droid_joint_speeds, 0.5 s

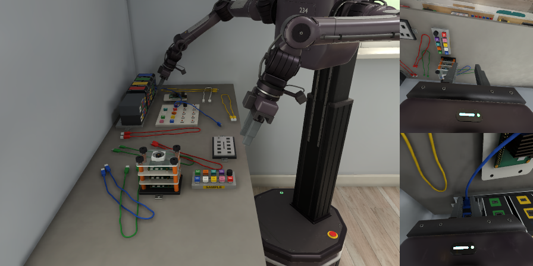R joints 59 85 -99 62 -25 8 107, 420 -731 46, 41 -23 -88, 50 87 0, 17. L joints 105 65 -104 101 -67 3 99, 555 296 245, 33 -17 -93, 47 88 0, 40. Torso joints 780. Base. Camera 989 882 640, -40 -79 -47, -88 47 -3

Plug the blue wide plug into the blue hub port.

[0.05, 0.16, 0.05, 0.21, -0.08, -0.06, -0.06, 0.85, 0.00, 0.00, 0.00, 0.00, 0.00, 0.00, 0.00, 0.63, 0.000, 0.000, 0.000, 0.000]
